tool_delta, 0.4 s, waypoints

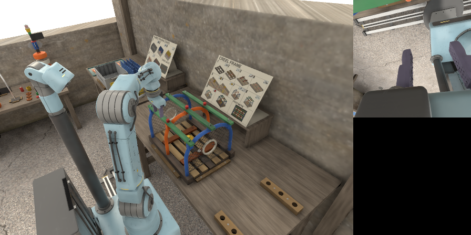R -146 575 846, 0 100 0, 55 0 -83, 50. Base. Camera 950, -5 60 80, 100 8 0

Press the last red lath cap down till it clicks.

done
